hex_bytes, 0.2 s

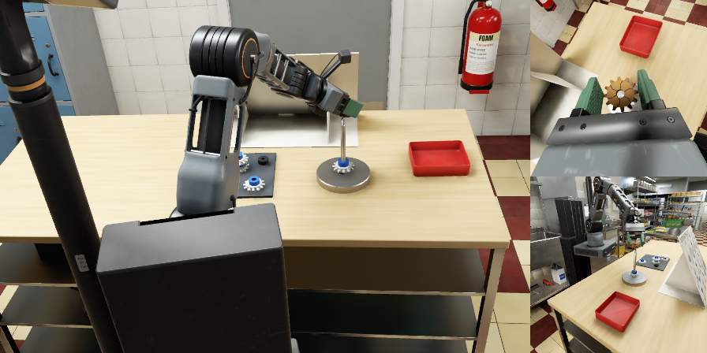R 143 691 1264, 73 58 37, 45 0 -89, 55. Base. Camera 1747, -5 57 82, 100 8 0

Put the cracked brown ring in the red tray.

9598A193B80B76A7F982A800800800
